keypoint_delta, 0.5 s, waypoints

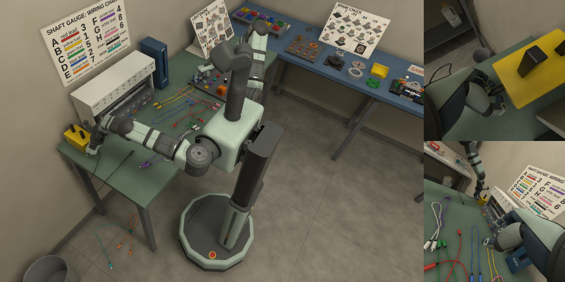R 18 1004 1189, -26 91 -33, -92 -33 -21, 14, tips 13 21 105, 13 58 105, 6 36 62, -8 34 55. L -517 1213 870, -16 80 58, 45 -46 77, 14, tips 14 -21 91, 14 -58 91, 5 -37 62, -8 -34 55. Base. Camera 2106, 7 79 62, 100 -8 0

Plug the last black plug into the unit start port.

R500500500504502501496499499t500500500i500501500m500500499r500500500 L513482481503498504499502497i500500500m500500500r500500500 B500500500
